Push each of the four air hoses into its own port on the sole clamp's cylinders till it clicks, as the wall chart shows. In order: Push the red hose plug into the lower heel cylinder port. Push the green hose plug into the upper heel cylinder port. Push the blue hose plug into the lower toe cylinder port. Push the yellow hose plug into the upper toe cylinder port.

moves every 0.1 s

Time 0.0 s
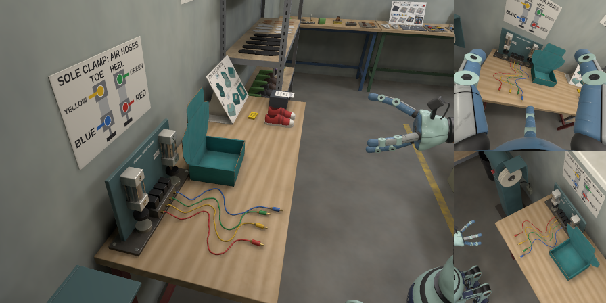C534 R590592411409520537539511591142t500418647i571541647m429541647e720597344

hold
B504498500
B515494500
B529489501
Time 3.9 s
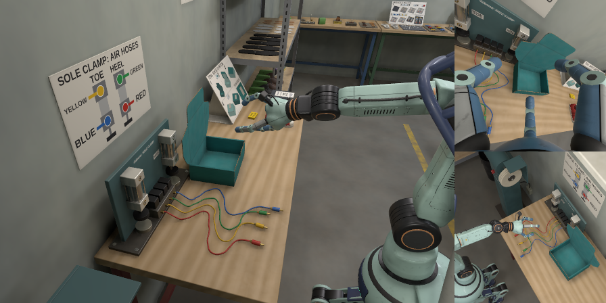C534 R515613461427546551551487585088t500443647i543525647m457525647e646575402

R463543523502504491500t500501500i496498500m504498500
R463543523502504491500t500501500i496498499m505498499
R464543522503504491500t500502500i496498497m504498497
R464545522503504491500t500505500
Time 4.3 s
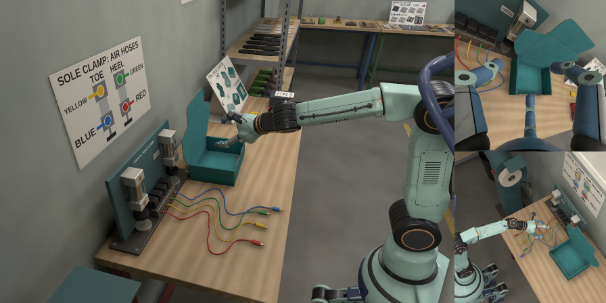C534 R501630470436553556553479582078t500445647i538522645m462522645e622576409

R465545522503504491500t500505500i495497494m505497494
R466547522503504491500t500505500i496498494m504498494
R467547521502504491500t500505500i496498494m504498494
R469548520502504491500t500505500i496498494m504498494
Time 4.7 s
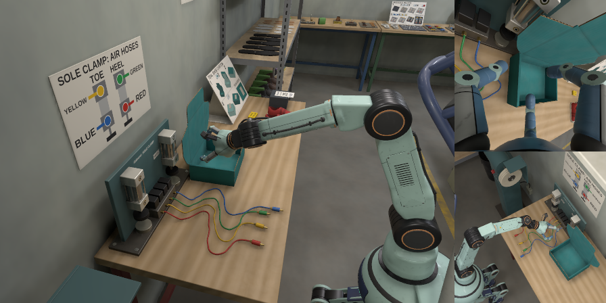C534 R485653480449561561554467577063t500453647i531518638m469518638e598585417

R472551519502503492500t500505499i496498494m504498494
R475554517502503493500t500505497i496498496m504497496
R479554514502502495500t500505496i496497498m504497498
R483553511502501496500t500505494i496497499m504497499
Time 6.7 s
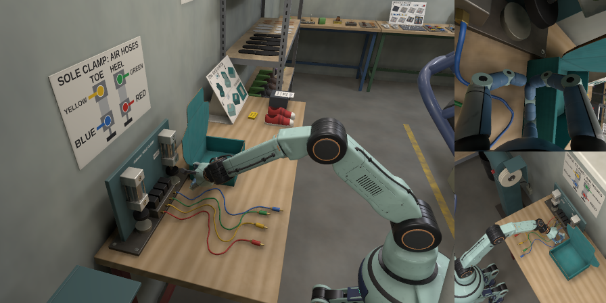C534 R471692490461564566553457573003t500486633i507503634m493503634e568609425

Rt500506499
R500502502500500499500t500506500m503499499
R500507509t500505499
R500510515t500505500
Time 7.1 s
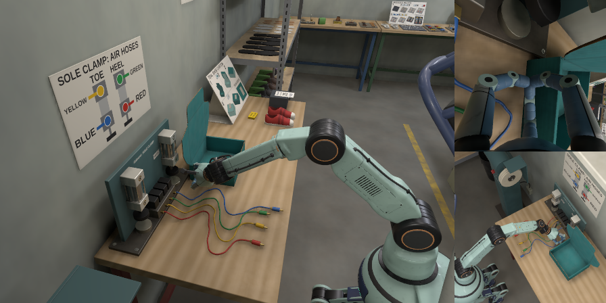C534 R472694492462564566553457573000t500491633i506503635m493503635e568610426

R501508514t500502498i496498496m505498496
R502505511t500504497i493496494m508496494
R503502510t500506495i489494491m511494491
R503500512t500508494i488494490m513494490
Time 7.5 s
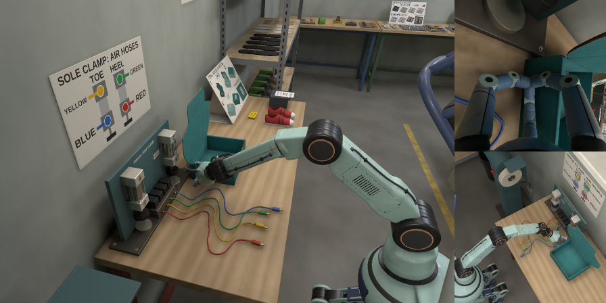C534 R472696497461564566553457573000t500492633i506503634m493502634e567612429

R502500512t500507495
R502500512t500507495
R503500511
R502500510
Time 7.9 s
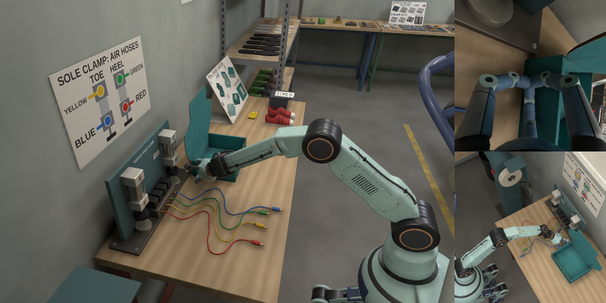C534 R474696502461564566553457573000t500492633i506503634m493502634e568613431

R501500508
R501500506
hold
hold
hold
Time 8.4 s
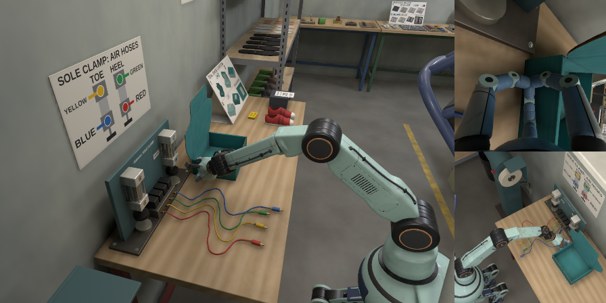C534 R474696504461564566553457573000t500492633i506503634m493502634e568613432

R501500503
R501500505
R501500504
hold
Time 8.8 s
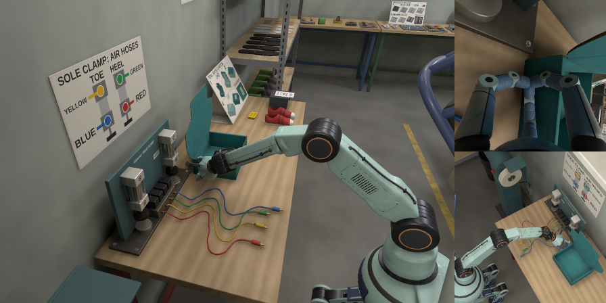C534 R474696506461564566553457573000t500492633i506503634m493502634e568613433

hold
R501499496m512495491
R502497491t500505496i492496493m509497493
R504491485t500498499i500501497m501502497
R508483480t500496500i504503499m497504499
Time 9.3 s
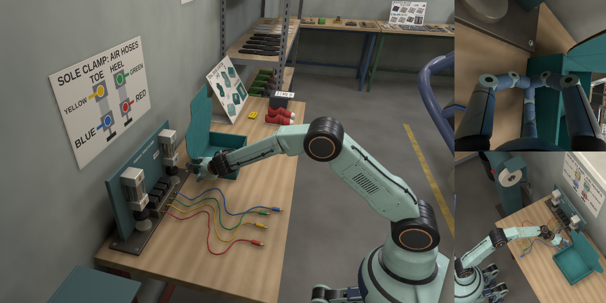C534 R475694502461564566553457573000t500492632i506503633m493502633e569610431

R515477476t500489500i510506499m490507499
R519474473499499499500t500495501i505503500m495504500
R511485473496495495500t500493500i507504500m493504500
R499498473493489490500t500496500i505503500m495503500
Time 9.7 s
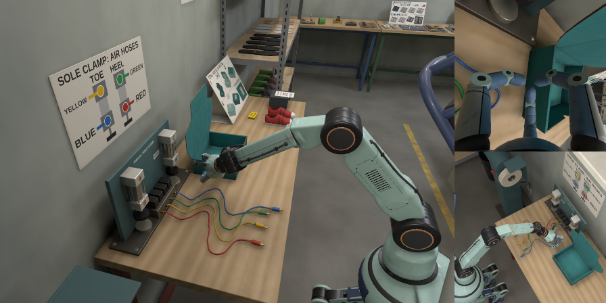C534 R481685490461567563549457576015t500484633i513507633m487508633e577600425

R493506466490483485500t500496500
R494508456488479482500t500497500i504502500m496502500
R499508451486477482500m498501500
R502507449485475481500t500497500i502502500m498501500
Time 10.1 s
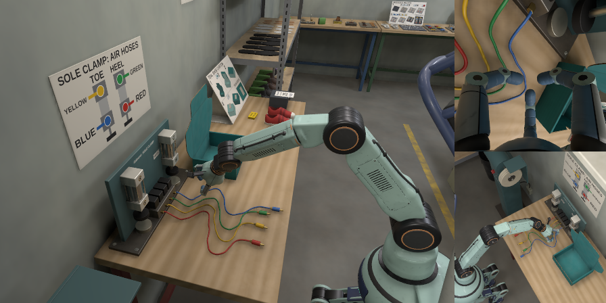C534 R479688475463582544520461590025t500479632i518510632m482510632e577599423

R507507450485475481500t500498500
R512507451485475480500t500498500i502501500m498501500
R517507453486475480500
R521507454485475480500t500498500i502501500m498501500
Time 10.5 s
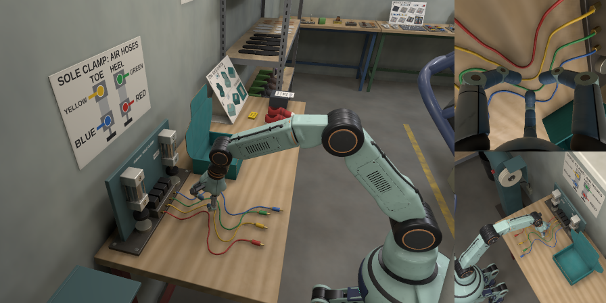C534 R483691453478597514477481595030t500477632i520512632m480511633e575601422

R524506458485476480500
R527505462486476480500m499501500
R530505465486476480500
R531504469486476480500
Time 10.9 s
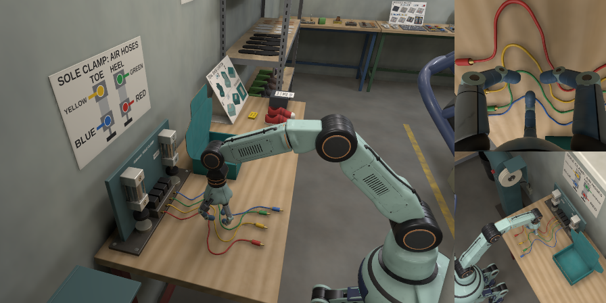C534 R495693434505599490442511581033t500475632i521512633m479512633e571605421

R531503474486476480500
R531502477486477480500
R530501482487478481500
R527501488488479482500
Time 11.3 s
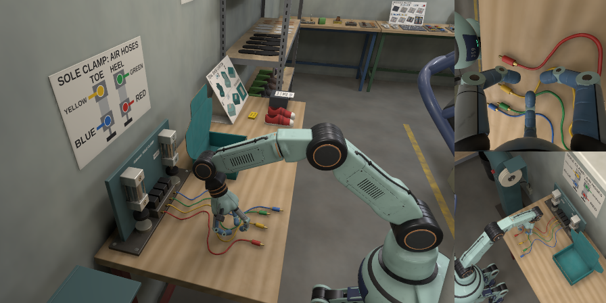C534 R509694422537590478426544551034t500475632i521513633m479513633e565611419

R521500493491484485500
R514500496494489489500
R508500499497494494500
hold
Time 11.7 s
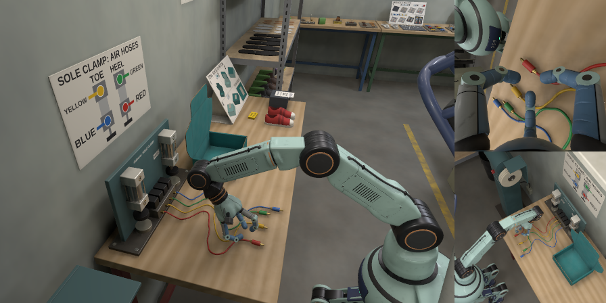C534 R517693419558579478427562529034t500475632i521513633m479513633e562616419

hold
hold
R506505497t500502499i498499499m502499499
R512509494500499500500t500504499i495497498m505497498
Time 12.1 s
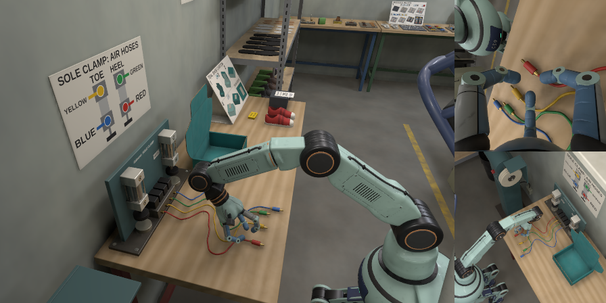C534 R519695418559578478427563528032t500476632i521512632m479512632e562615419

R514510493t500501500i499499500m501499500
R513510493t500502500i497498499m503498499
R510511495t500499500i500500501m500500501
R506510497t500502499i497498499m503498499
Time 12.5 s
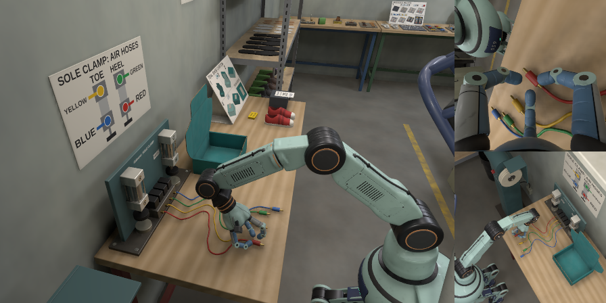C534 R524700416559578478427562528027t500478632i518510632m482510632e564612417

R503509499t500500501i499500500m501500500
R502508499i501501501m499501501
R501505500t500500501i502501501m498501501
R500503500t500505500i497498501m503498501
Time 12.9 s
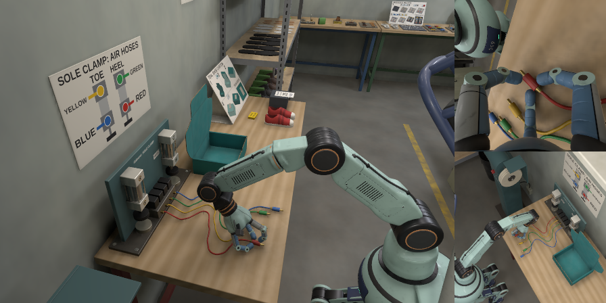C534 R525702415558578478427562527025t500478633i518509632m482510632e564612417

hold
R500503500500499500500t500505500
R501503500t500504500i496499500m505498500
R501503500t500504500i495499500
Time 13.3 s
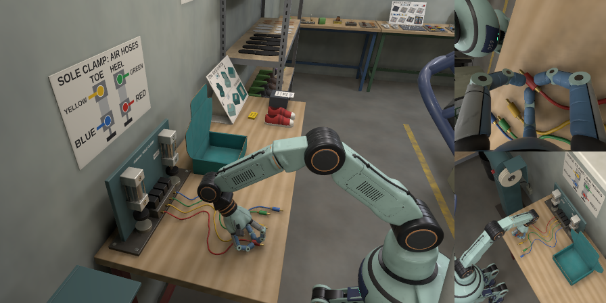C534 R525702415558579479426562527015t500484633i515506632m486507633e564612417

Rt500504500m505499500
Rt500500499i498501500m502500499
Rt500502498i496500497m504499497
Ri496499497m505498496
Rm504499497
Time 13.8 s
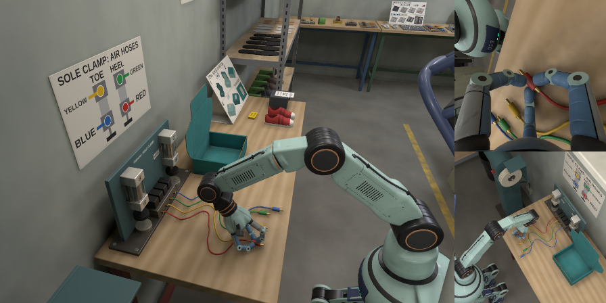C534 R525703416558579479426562527013t500485631i514505632m487506632e564612417

hold
R501501499
R501500499t500501500
R501498500
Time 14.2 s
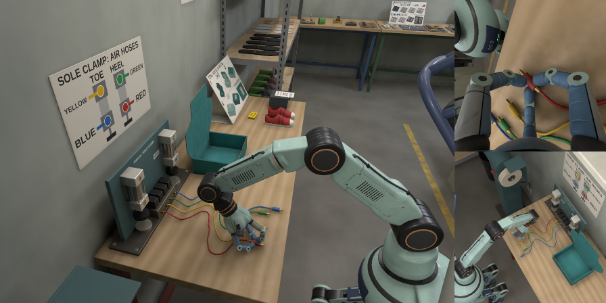C534 R525702415558579479426562527013t500486631i514506632m487506632e564612417

R500495500
R500492500
R500490500
R500489500i495500497
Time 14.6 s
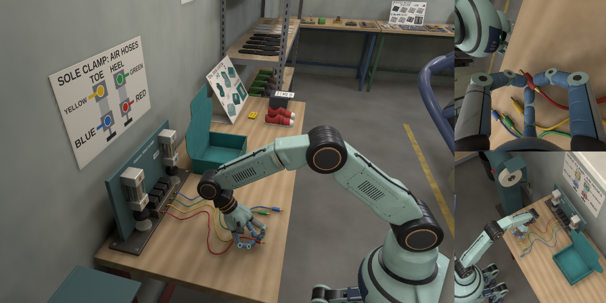C534 R525699415558578479426562527013t500486631i514506632m487506632e565611417

R500490500
R500494500t500500501
Ri495499497m505499498
hold
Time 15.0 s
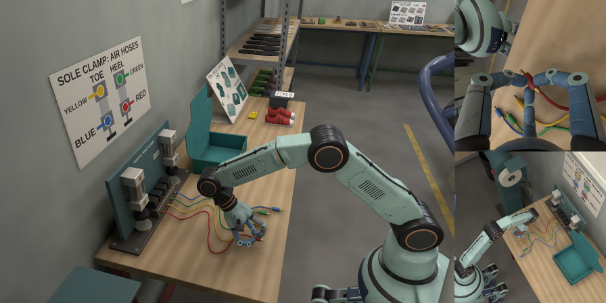C534 R525697415558578479426562527013t500486632i514506632m487506632e566610417

hold
R498486502501495502500t500502499i493498495m507498496
R495472506503488503500t500503498i491497494m509497494
R493470510504479504500
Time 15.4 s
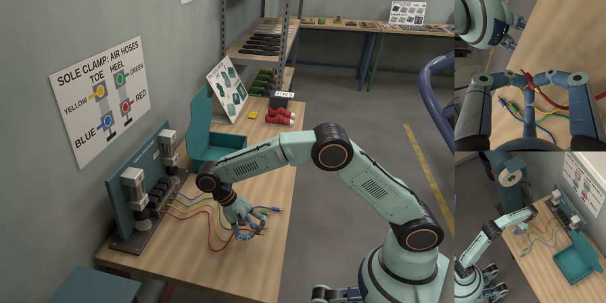C534 R523689418558581488421559519012t500487631i514506632m487506632e567608416

R489475513505471504500m510497494
R486482515506468503500i490496493
R484488516506468501500t500501500
R483490518505467499500m510498494
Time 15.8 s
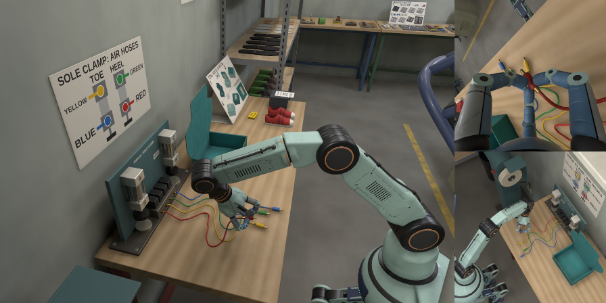C534 R518682424553583517418555489011t500488630i514505632m487505632e568606410

R483491519505467497500i490497493
R481491520506467496500
R480490521506468494500
R480489522506468492500
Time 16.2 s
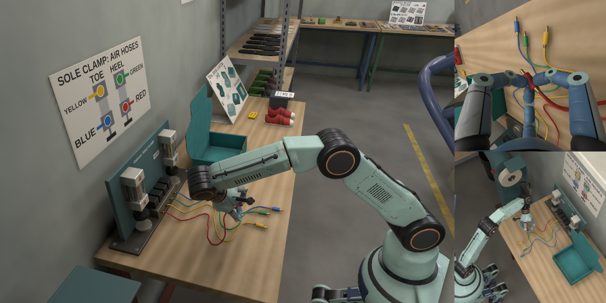C534 R509677435541577549439563453011t500488630i514505632m487505632e567607407

R479488523507469491500i489497493
R479487523507469489500
R478487523507470488500t500501501
R478486525508471487500m510499494
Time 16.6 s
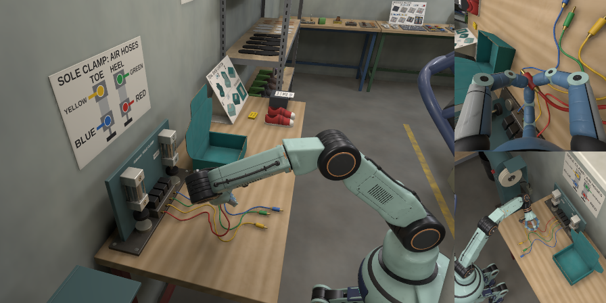C534 R499671446525565571475576440011t500488631i514505632m487505632e567607405

R478485526509471485500
R478485526509471484500
R478486526509472483500i489498493
R478487525510473482500
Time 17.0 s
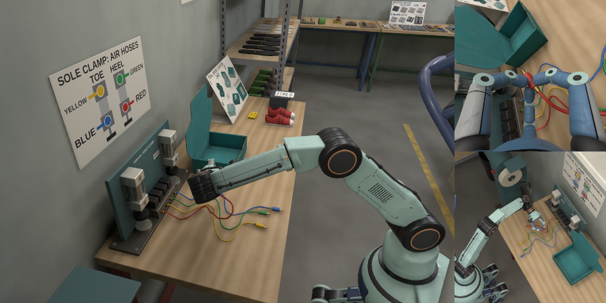C534 R489664458507551585519583448011t500488631i514505632m487506632e568606406

R478488525511473482500
R479489525511475482500i489497492m511499493
R480490525512475481500
R480491525513476480500i489498492
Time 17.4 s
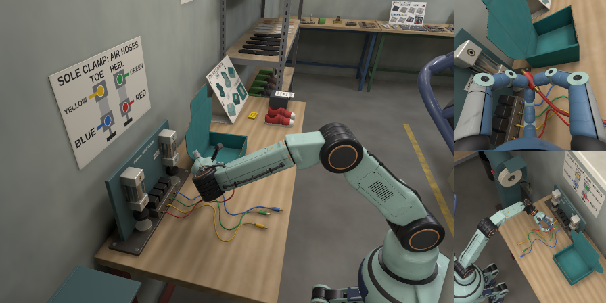C534 R480659469486538592557578477011t500488631i514506632m487506632e570604409

R481493524513477480500
R481497522514477479500t500499500
R482501521514478479500
R483506521515479479500
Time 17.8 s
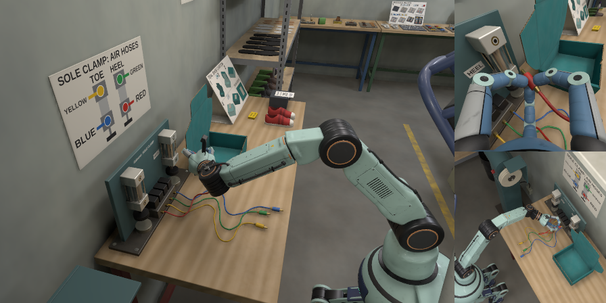C534 R471657479466527590581557513012t500487631i514506631m487506632e571604413

R485511520515479480500
R486520518515480480500m510499494
R488527515514483482500
R491529511511487487500
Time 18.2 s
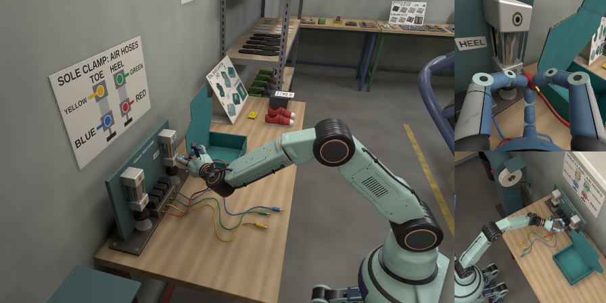C534 R465665486449520584585527545012t500487631i514506631m487506632e569606418

R495527507507491491500
R498516503
R499506501501499499500
R500501500
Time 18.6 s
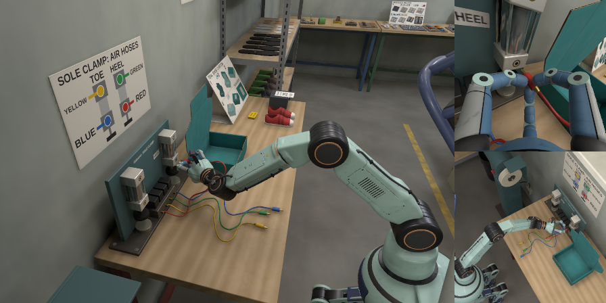C534 R463671487446519582584520551012t500487631i514506631m487506632e567609420

hold
hold
hold
R494501502m511499494
R489502504t500500501
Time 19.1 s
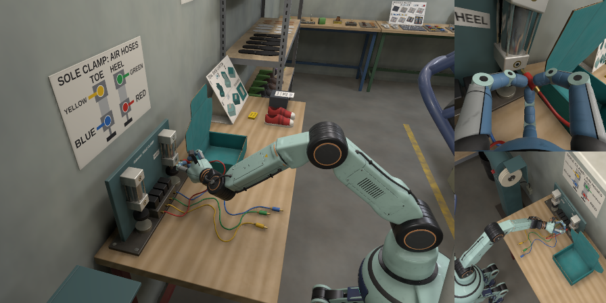C534 R462671487446519582584520551012t500487631i514506631m487506632e567610421

R490501504
R494500502i488498493
R496500501
R496500501t500501500
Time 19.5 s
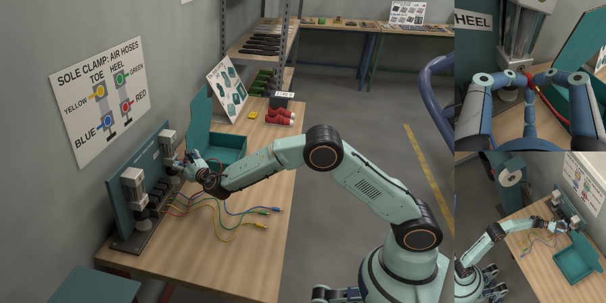C534 R459671488446519582584520551012t500486632i514506631m487506632e565612421

R496500501500499500500
R497500501500497500500
R498499501501494501500
R499499501501491502500
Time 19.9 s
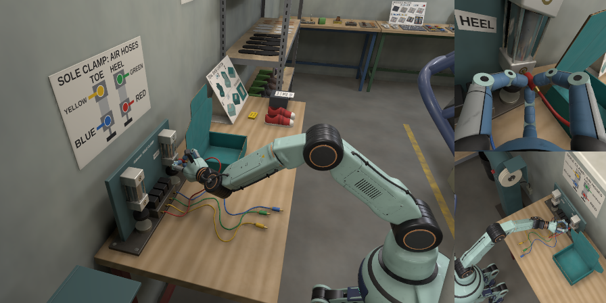C534 R458671489441518578580521556012t500487632i514506631m487506632e565612422

R498499501501488503500
R498501501501487503500t500503496i491497495m508496494
R498501500501487503500
R498501500500488503500t500502497
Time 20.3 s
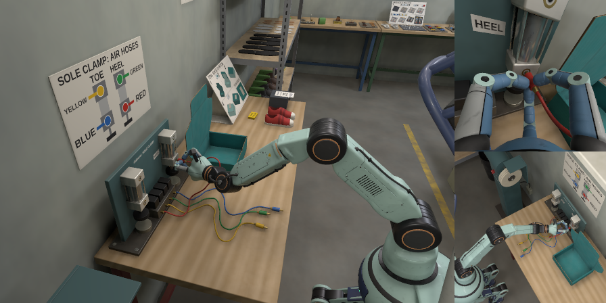C534 R457671489427514567568523570010t500490629i514506631m487505631e568609425

R499500500500493502500t500501500m509497495
R499500500m509498495
hold
hold
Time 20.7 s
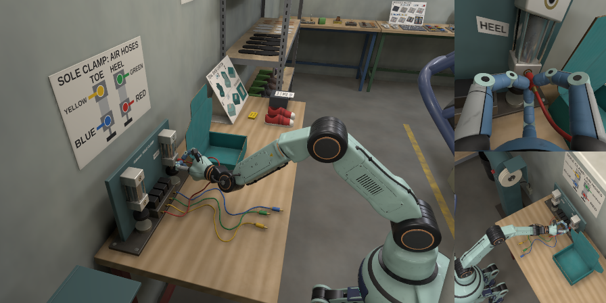C534 R457671489424513564565524572010t500490629i514506631m487505631e569609427

hold
Rt500502499i490496494m511497494
Rt500506496i485493489m516494489
R498500501500499500500i484493488m517494488
R497500501i483493488
R496500501500499501500
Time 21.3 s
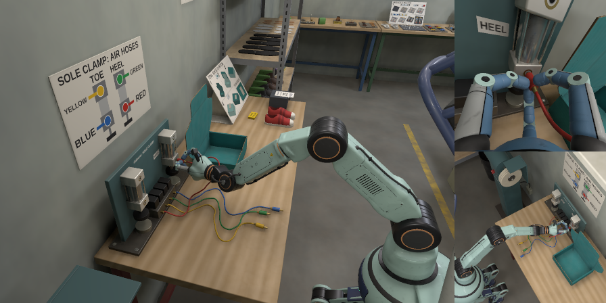C534 R457671489423513563564524573010t500490629i514506631m487505631e569609427

R494500502500498501500t500506496m517493487
R493500502
R492500502
R491500502i484491488m518494487
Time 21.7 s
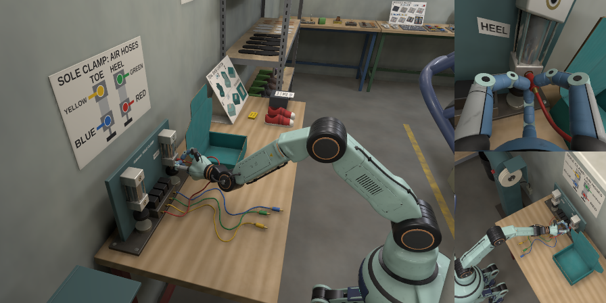C534 R456671489422512562563525574009t500491628i513507631m486505632e569610427

R490500503t500504498
hold
hold
R497501500
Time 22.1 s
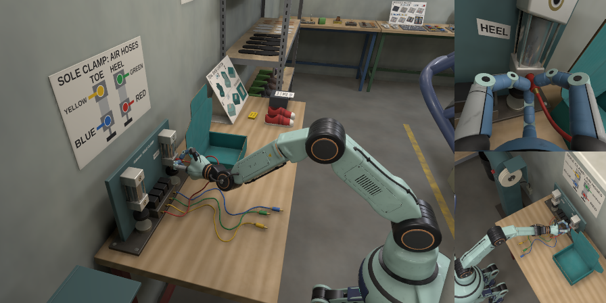C534 R454671489422512562563525574009t500491627i513507631m487505632e568611428

R500501500
R501501499t500504499i483490486
R502500499m518494486
hold
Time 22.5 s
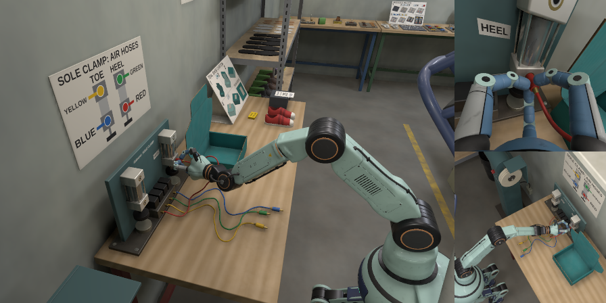C534 R455671489422512561562525574009t500491628i514506632m487505632e568610428

Rm518494485
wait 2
Rt500502499i491495493m510497493
Rt500501500i499500500m501500500
R501500500t500498500i502501500m498501500
R500500500t500495500i504503500m496502500
Rt500490502i507505500m492506500
Rt500490503i507505500m493506500
